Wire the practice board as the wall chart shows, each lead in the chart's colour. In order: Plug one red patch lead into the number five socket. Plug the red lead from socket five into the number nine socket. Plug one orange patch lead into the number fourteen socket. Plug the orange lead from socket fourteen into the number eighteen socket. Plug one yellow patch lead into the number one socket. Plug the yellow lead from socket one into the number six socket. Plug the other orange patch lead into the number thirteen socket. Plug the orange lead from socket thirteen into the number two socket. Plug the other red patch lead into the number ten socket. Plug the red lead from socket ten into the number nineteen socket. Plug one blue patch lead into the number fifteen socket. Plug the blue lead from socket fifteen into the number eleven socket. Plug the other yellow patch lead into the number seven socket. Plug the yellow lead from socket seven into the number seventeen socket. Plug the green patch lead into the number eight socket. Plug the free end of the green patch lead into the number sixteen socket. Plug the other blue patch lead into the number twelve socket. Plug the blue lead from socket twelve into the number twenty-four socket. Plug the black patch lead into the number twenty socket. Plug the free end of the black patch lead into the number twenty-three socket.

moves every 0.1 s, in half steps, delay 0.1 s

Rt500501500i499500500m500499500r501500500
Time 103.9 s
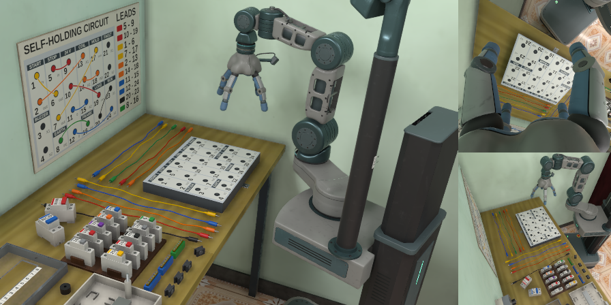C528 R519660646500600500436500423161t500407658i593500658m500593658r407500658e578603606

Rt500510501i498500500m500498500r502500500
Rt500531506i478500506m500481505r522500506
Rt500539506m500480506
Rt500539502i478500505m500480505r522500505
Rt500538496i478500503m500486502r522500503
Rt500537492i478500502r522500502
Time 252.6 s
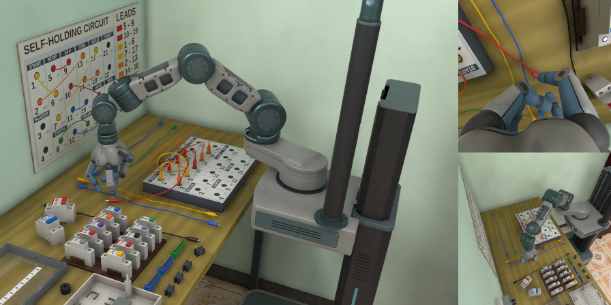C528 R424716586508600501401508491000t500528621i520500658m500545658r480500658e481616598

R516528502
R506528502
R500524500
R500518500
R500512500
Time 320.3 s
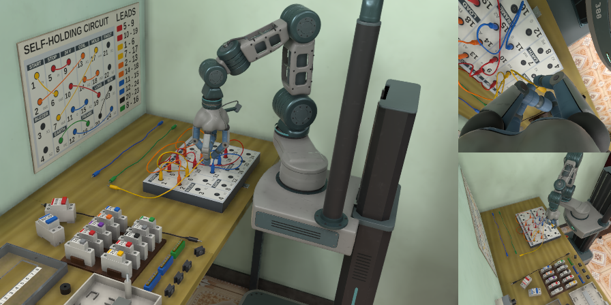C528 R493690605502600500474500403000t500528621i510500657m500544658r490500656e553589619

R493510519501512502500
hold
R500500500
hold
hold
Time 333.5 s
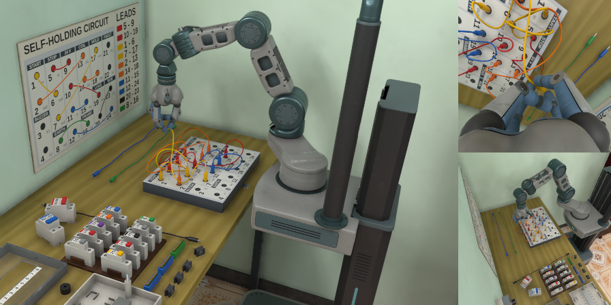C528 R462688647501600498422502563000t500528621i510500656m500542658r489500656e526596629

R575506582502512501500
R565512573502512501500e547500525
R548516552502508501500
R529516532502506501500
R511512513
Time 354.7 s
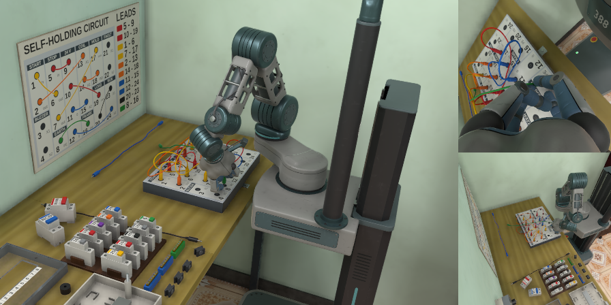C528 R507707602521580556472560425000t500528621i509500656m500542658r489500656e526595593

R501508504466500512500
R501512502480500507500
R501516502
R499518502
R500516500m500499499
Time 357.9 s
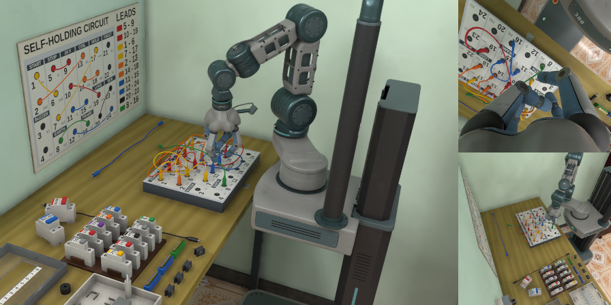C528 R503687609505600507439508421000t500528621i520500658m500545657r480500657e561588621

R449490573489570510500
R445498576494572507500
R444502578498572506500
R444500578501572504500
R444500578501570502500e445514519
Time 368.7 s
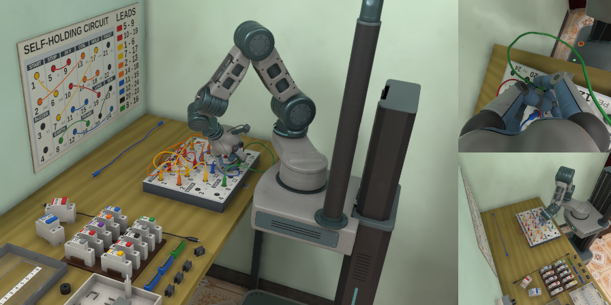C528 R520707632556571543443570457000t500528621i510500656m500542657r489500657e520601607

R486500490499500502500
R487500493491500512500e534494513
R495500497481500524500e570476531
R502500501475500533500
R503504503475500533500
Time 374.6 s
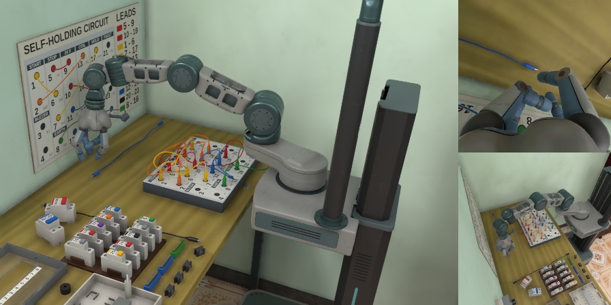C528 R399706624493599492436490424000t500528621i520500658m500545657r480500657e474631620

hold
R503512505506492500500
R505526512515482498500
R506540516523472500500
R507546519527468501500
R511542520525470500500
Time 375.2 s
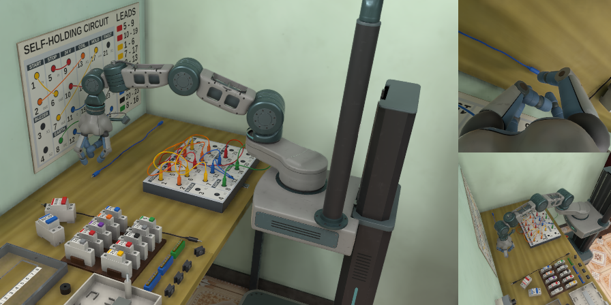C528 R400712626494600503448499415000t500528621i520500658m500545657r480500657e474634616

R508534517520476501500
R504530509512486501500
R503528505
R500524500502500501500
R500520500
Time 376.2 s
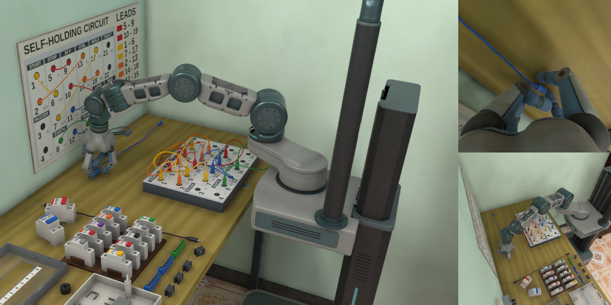C528 R401723629492599513460509409000t500528621i520500658m500545657r480500657e474637613

Rm500502501
Ri492500500r508500500
Ri487500497m500495501r512500497
Ri487500496m500492500r513500496
Ri487500494m500488500r513500494
Ri486500493m500488499r515500493
Ri484500491m500487498r515500492
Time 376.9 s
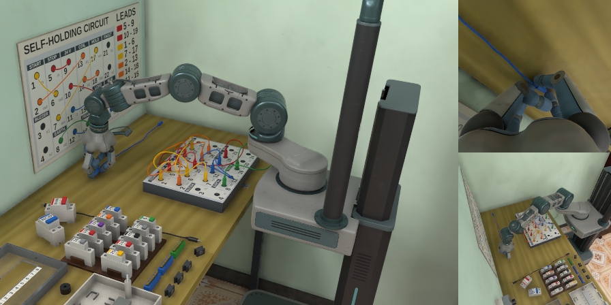C528 R401723629492599513461509409000t500528621i511500656m500542659r489500656e474636613

Rm500486496
Rm500487496
Rm500489496
Rm500490496
hold
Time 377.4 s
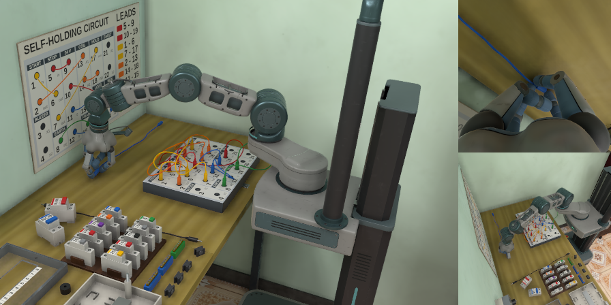C528 R401723629492599513460509409000t500528621i510500656m500542658r490500656e474637613

hold
hold
hold
hold
hold
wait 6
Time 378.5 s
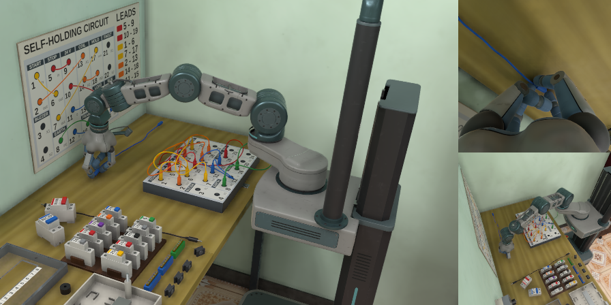C528 R401723630492599513460509409000t500528621i510500656m500543658r490500656e474637613

hold
hold
hold
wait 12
R504486501
R508464500
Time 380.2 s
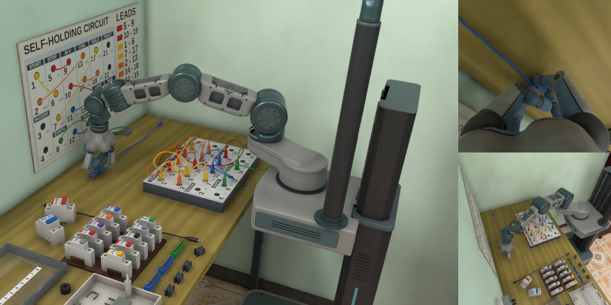C528 R401723630492599513460509409000t500528621i510500656m500543658r490500656e474636613

R516432500500500500500m500501501
R526406496498500501500m500509503
R536392495m500514504e546438506
R547390496496500499500m500515503
R560404493495502495500m500505501
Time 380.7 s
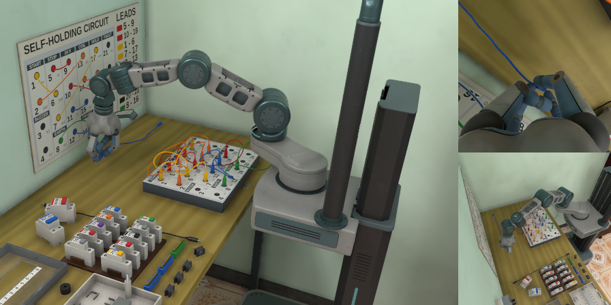C528 R408702629491599512460508409000t500528621i510500656m500545659r490500656e485621615

R575424491495502495500m500496499
R596456490495504495500
R615478489495508495500
R623494487495514495500
R624500485495518495500e602462513
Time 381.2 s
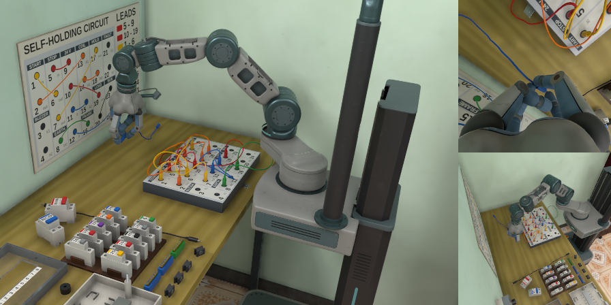C528 R432688626495599509456506410000t500528621i510500656m500544658r490500656e508605618

R626500486495520497500
R628500486495520497500
R628500484495522497500
R626502484495522497500
R628500486495522497500
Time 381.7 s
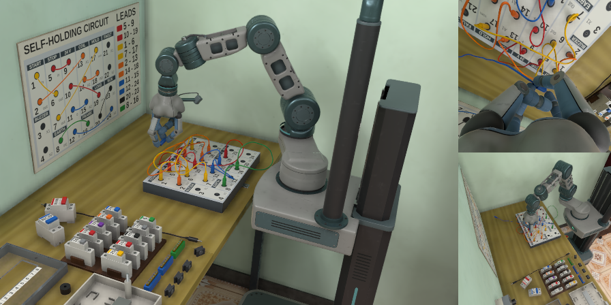C528 R465688622498600506441503420000t500528621i510500656m500543658r490500656e537595619

R628500486495524497500
R626500486494524498500
R626502486494522498500
R617508488495520497500
R603514488495520497500
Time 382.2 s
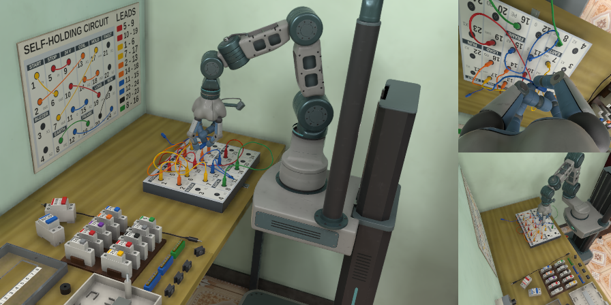C528 R498688619498600503426501433000t500528621i510500656m500543658r490500656e566589619

R573518490495514497500e557498488
R545518495497510497500
R521510497
hold
hold
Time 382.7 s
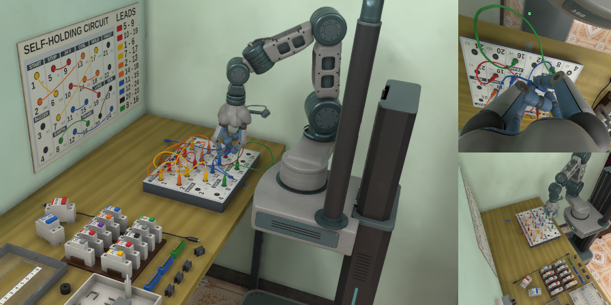C528 R512691617500600500420500440000t500528621i510500656m500543658r490500656e574589617

R500500500
hold
hold
hold
hold
R505500503509500488500
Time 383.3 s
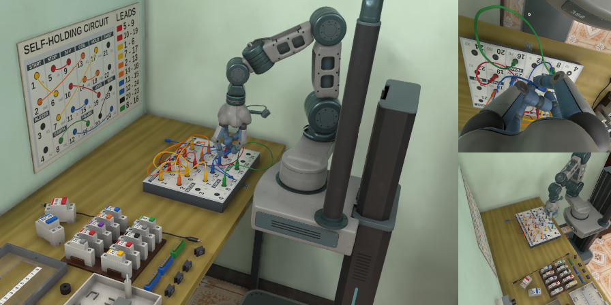C528 R512691617500600500420500441000t500528621i510500656m500543658r490500656e574589617

R511500507522500473500
R511502511532500457500
R515504514539500448500
R517506513539500446500
R518514511538500452500
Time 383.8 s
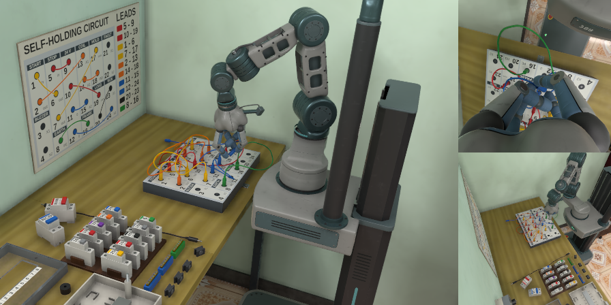C528 R517692621532592523426539445000t500528621i510500656m500543658r490500656e550591614

R514536510525500467500
R509556506513500483500
R507560504
R504552501
R502538501
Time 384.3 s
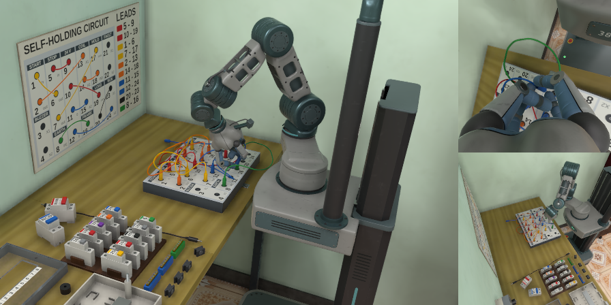C528 R520703623550579536437562453000t500528621i510500656m500543658r490500656e532599608

R500526500
R500516500
R498508499
R496502499e502504499
R493502496e501508496
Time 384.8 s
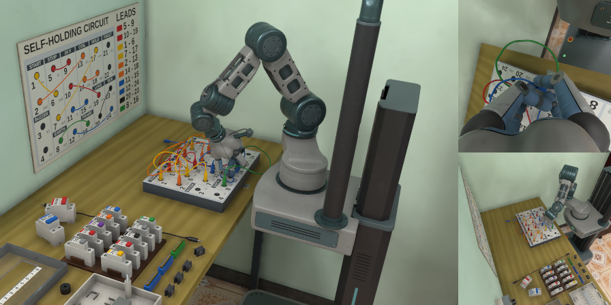C528 R520708623550579536437561453000t500528621i510500656m500543658r490500656e530600607

R491502494
R488500491
R488502491m500497499
R489504493m500496498
R491504496m500495497
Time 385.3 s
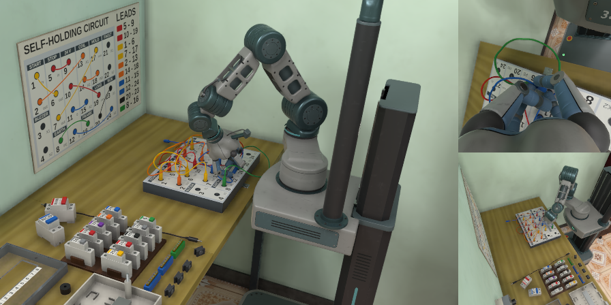C528 R517708621550579536436561453000t500528621i510500656m500542658r490500656e529602606

R493502496m500496498
R493498494503500497500
R491496494506500493500m500500501
R487496493509500488500
R486498490510498486500m500503502
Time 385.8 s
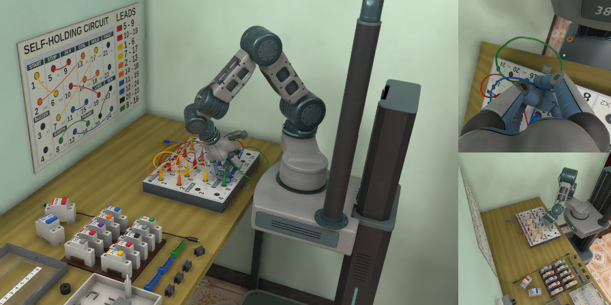C528 R516708620552576538439565455000t500528621i510500656m500538656r490500656e524604604

R485498488509500488500
R485498488
R486500490499500504500m500501500
R489500493493498511500
R495502497491500512500
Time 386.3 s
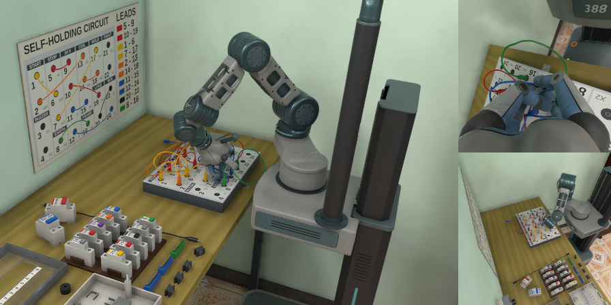C528 R512707617556572541442569458000t500528621i510500656m500541658r490500656e520605601

R500504500491500512500
R500506500491500512500
R500508500491500512500
R501512502491500512500
R503514503491500512500
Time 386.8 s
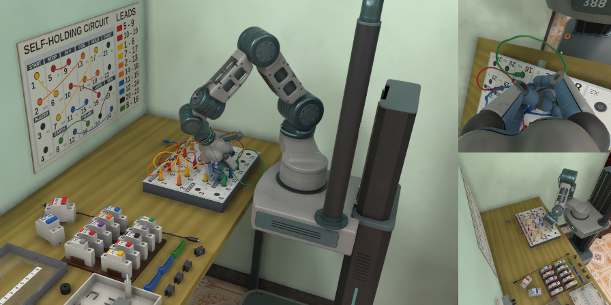C528 R512709617548580535435559452000t500528621i510500656m500541658r490500656e527602605

R501514502491500512500
R501514502491500510500
R500512500494500507500m500504501
Rm500505501
R498512501499500502500m500506502
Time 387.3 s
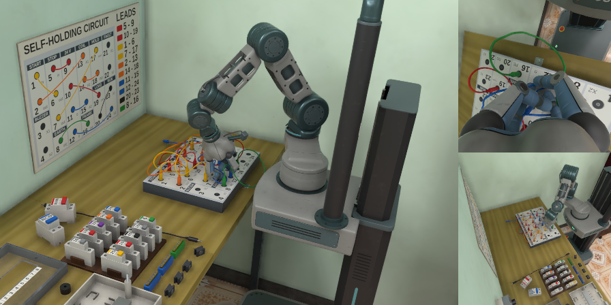C528 R512710617541586530431551449000t500528621i509500655m500540657r490500656e531600608

Rm500507502
Rm500508502
R498510501
R498504501
R498496499
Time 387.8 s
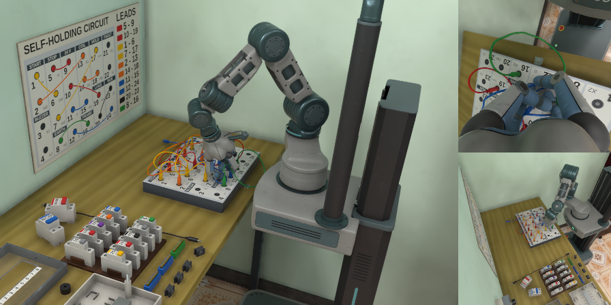C528 R512710617541586530431551449000t500528621i510500656m500540658r490500656e532600608

R498496499
Rm500499499
hold
Rm500497498
Rm500499499
Ri504500499m500504500r495500499
Ri508500500m500505501r492500500
Ri508500500m500505501r492500500
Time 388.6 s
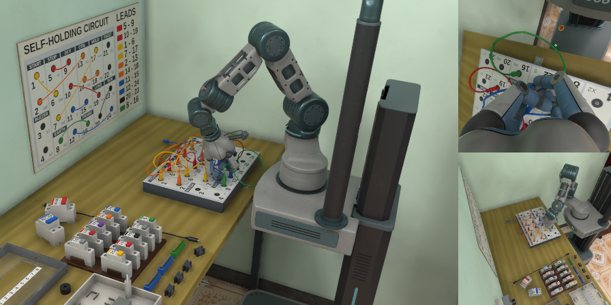C528 R512709617541586530431551449000t500528621i511500656m500541657r488500656e532600608

Ri508500500r492500500
Ri507500501r494500501
Ri503500501r497500501
hold
Ri499500501r501500501
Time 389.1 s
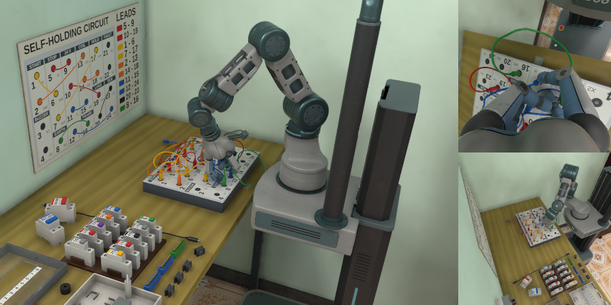C528 R512709617541586530430551449000t500528621i520500657m500545658r480500657e532600608

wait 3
R499482502497500505500m500501500
R501460502490500514500m500502500
R502430507481504526500m500501500
R499412512474510535500
R487412527473522538500
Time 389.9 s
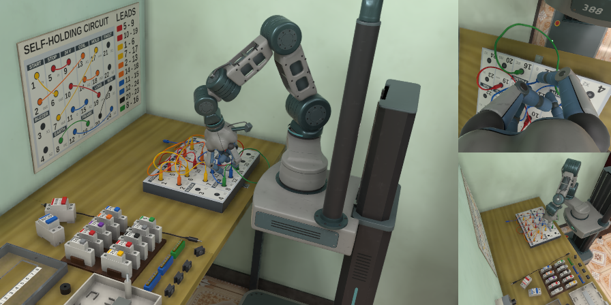C528 R512699617528594520424535446000t500528621i520500657m500546658r480500657e552592615

R471428546477534539500
R451454568483544533500m500499500
R434478584489550524500
R424494592496552515500
R419500594500554508500e435524533
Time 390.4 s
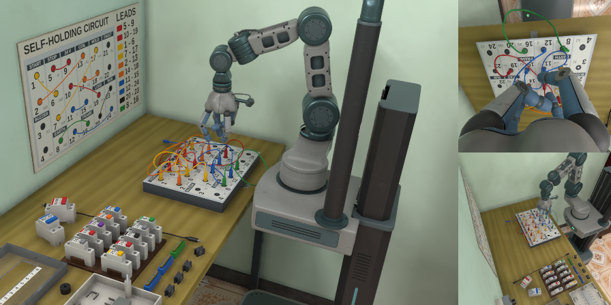C528 R499685633503600500403503475000t500528621i520500657m500545658r480500657e561591622

R419502594501554504500e426532538
R419502594501554502500
R417502594502554501500
R418502592502554501500
R418502592502552501500
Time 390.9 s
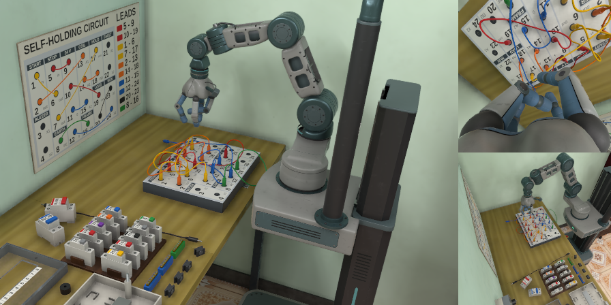C528 R478685658501600500403501524000t500528621i520500657m500545658r480500657e539599634

R420502592502550501500
R418508590502542501500
R421514587502532501500
R428534578502522501500e418568544
R436556568501514502500
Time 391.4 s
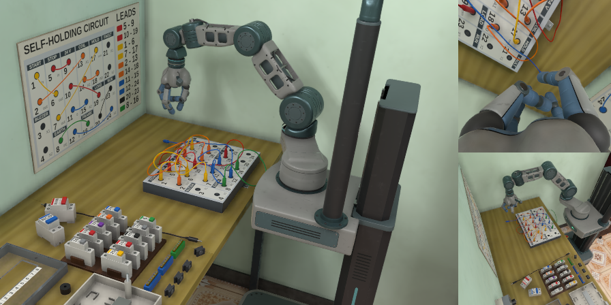C528 R458687683500600500419501559000t500528621i520500657m500545658r480500657e517614648

R448576555501508502500
R461584539502504501500
R473572522502502501500
R485550509
R494524500
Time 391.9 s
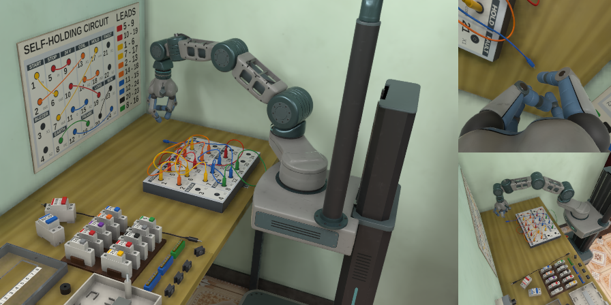C528 R447705695500600500423500564000t500528621i520500657m500545658r480500657e505627654

hold
R499502498500500500500
hold
hold
hold
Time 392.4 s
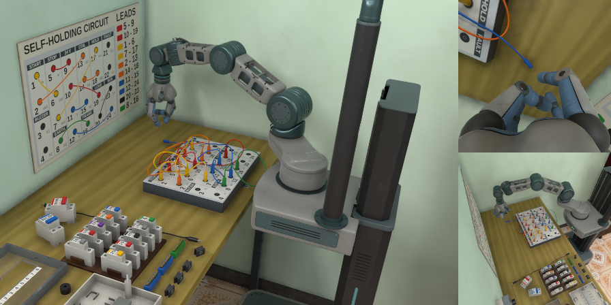C528 R447707695500600500423500564000t500528621i520500657m500545658r480500657e505628654

Re503514503
Re507528506
Re509538506
Re511544505
Re507550506
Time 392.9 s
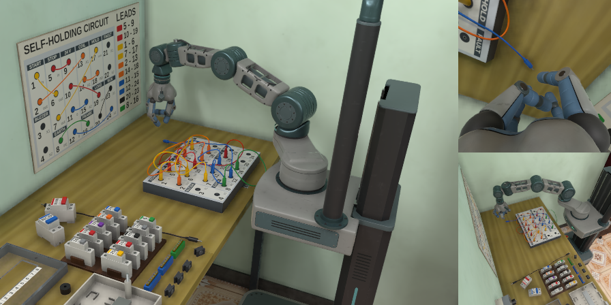C528 R447707695500600500423500564000t500528621i520500657m500545658r480500657e507635655

Re507554506
Re502554507
Re499554504
hold
hold
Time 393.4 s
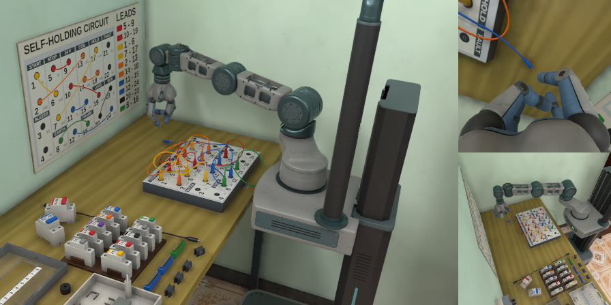C528 R447707695500600500423500564000t500528621i520500657m500545658r480500657e508648656

R509498496493504496500
R522504489483508493500
R531506483475512491500e489404524
R544506476466518489500e475440533
R549508470457524489500
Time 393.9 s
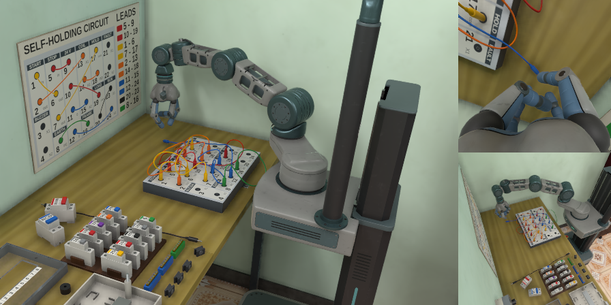C528 R453708691505599484429515569000t500528621i520500657m500545658r480500657e505633661

R556518469456526488500e480484505
R553530464457526491500e504502507
R539540479467516491500e515524512
R514536502479506494500e509528513
R501534504e502528507
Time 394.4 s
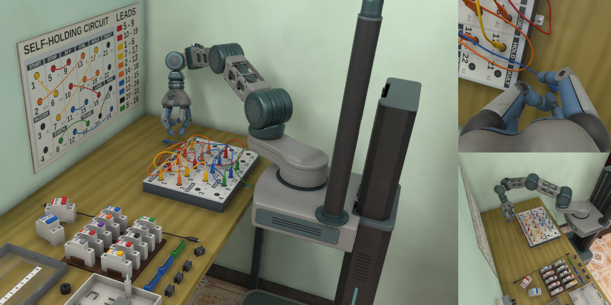C528 R462715685505593463441532574000t500528621i520500657m500545658r480500657e504633664

R497530503e499524504
R498522508e499520502
R496514507e500514500
R497508505e500510500
R493506502e499508498
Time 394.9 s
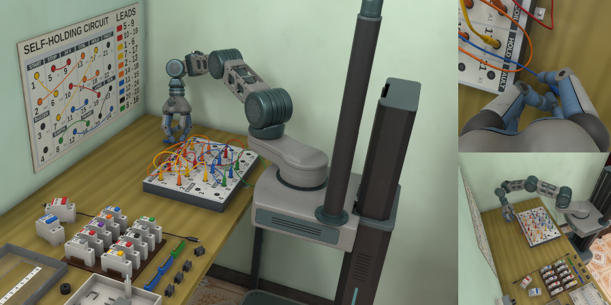C528 R463720685505592462441534574000t500528621i520500657m500545658r480500657e504637665

R485502496e493506494
R476498489e490502491
R474498487e487502488
R480498490e490502491
Re495502495
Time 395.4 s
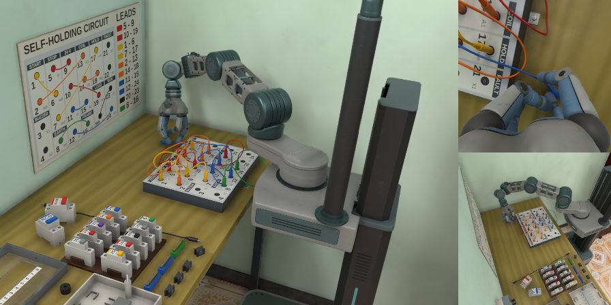C528 R459720682505592462441534574000t500528621i520500657m500545658r480500657e501638664

R493500502e501502498
Re501502498
Re501502498
Re501502498
Re501502498
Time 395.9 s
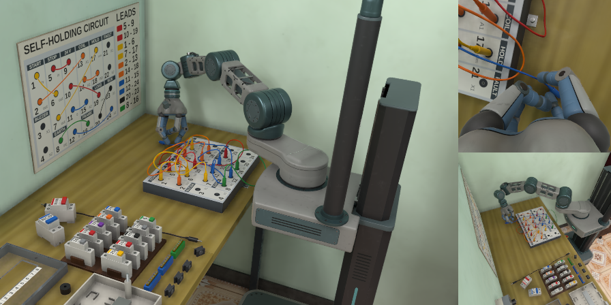C528 R458720682505592462441533574000t500528621i520500657m500545658r480500657e501638664

Re501502498
Re499500498
Re499500498
R500494500500498500500
R496478499504496499500e498452485
R490462499516496502500e502398461
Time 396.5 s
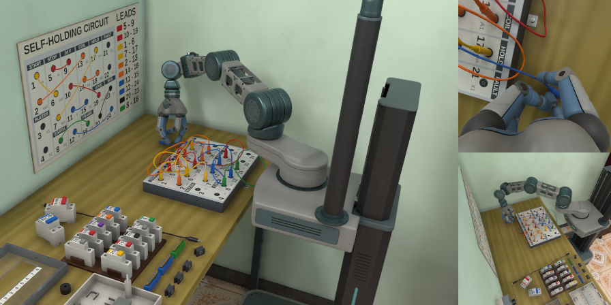C528 R458720682505593462441533573000t500528621i520500657m500545658r480500657e501634663

R487450503534496505500
R482446512547496508500
R469452525546496506500
R451464535538498504500
R448482534522498504500
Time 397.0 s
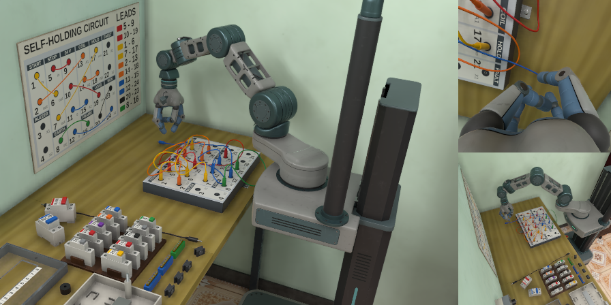C528 R452708686501600493437506578000t500528621i520500657m500545658r480500657e501612648

R460494527510500503500
R479500517
hold
hold
hold
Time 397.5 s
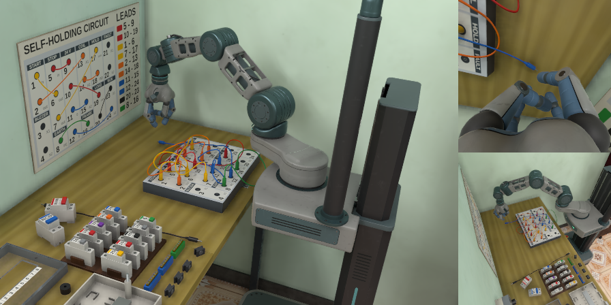C528 R445706691500600500437500578000t500528621i520500657m500545658r480500657e497616648

hold
hold
hold
R500504500
hold
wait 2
